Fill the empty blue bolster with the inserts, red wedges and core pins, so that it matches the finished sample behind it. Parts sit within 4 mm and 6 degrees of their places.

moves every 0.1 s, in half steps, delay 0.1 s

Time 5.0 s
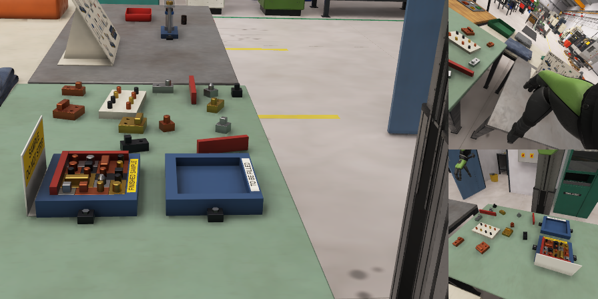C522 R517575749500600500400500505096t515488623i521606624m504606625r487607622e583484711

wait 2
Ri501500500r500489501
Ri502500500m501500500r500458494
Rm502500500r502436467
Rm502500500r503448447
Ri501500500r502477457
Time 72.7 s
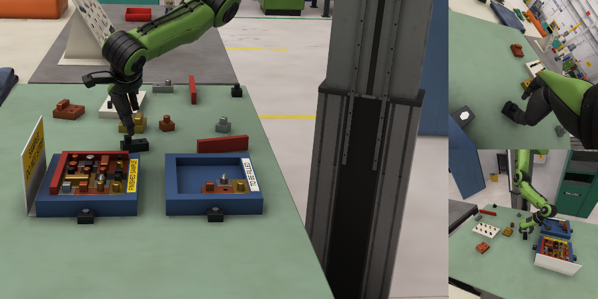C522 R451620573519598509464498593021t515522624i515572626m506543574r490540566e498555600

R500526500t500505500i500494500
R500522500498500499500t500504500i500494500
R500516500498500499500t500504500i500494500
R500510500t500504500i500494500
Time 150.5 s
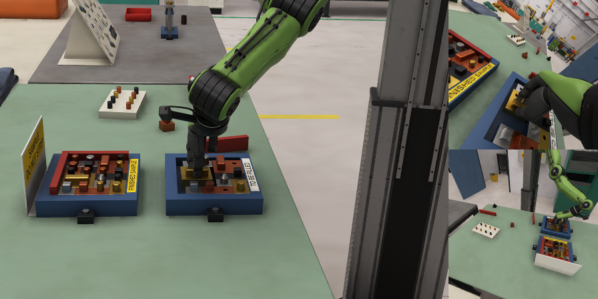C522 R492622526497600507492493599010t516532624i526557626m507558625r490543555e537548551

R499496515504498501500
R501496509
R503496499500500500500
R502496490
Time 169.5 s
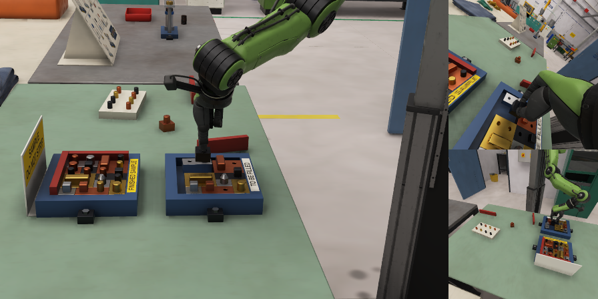C522 R494613534498600505495495600003t515534624i516558626m506545563r490543556e545550560

R502538505498498499500
R503538503496498499500
R500528500
R501522498496500499500
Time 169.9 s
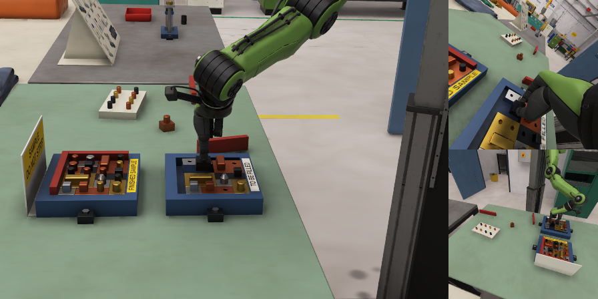C522 R495619535498600503494497600003t515534624i516558626m506545563r490543556e545551560

R503516497
R506508496
R506502494
R509500493
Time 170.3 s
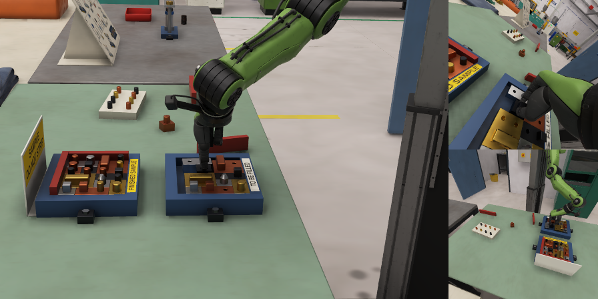C522 R495623535499600502494498600003t515534624i516558626m506545563r490543556e546551558

R509498493499500502500
R506498496
R503498499500500500500
hold
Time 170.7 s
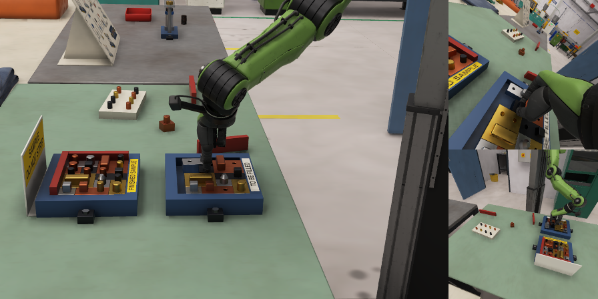C522 R496623534498600501494499600003t516534624i516558626m506545563r490543556e547552558

R503500499
Rt502514495i502485494
R500500500t501505499i501495499
Rt500499500i500501500
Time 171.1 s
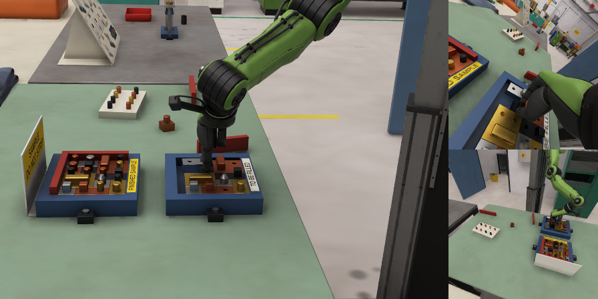C522 R496623534499600501494499600003t516534624i516558626m506545563r490543556e547551558

R500500500t500498500i500502500
R499498502t500497500i500503500
hold
R500498500
